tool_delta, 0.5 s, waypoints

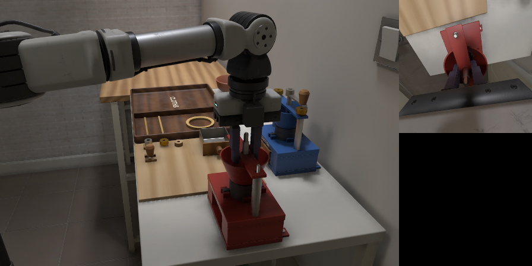R 83 327 576, 1 100 -1, 98 0 20, 26. Camera 1328, 0 44 90, 100 1 0

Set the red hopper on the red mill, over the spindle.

R501499501500501500514
